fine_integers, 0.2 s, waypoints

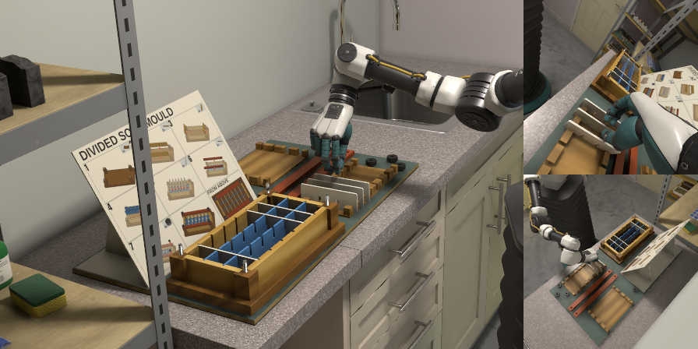R 460 -471 99, 2 4 -100, 37 93 4, 13, tips 15 33 124, 24 61 125, 7 61 125, -10 40 66, -21 39 59. Base. Camera 328 1241 815, 16 -91 -39, -99 -15 -6
46001,-47084,9933,5884,30747,657,1331,1480,3260,12436,2351,6075,12516,664,6108,12548,-966,4046,6602,-2099,3870,5930,0,0,0

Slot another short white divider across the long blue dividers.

45277,-48675,9235,5886,30761,626,1389,1483,3181,12443,2351,6149,12538,669,6174,12554,-971,4057,6617,-2073,3861,5921,-8,10,0
